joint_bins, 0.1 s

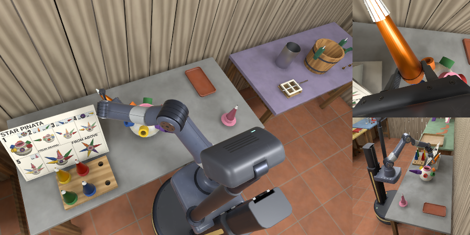R joints -41 49 65 -39 60 44, 585 299 202, 50 -29 -82, 16 -90 42, 54. Torso joints 491. Base. Camera -103 433 1275, 41 -32 -86, -45 -89 12

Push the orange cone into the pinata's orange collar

136 137 106 143 144 105 92 128 128 128 128
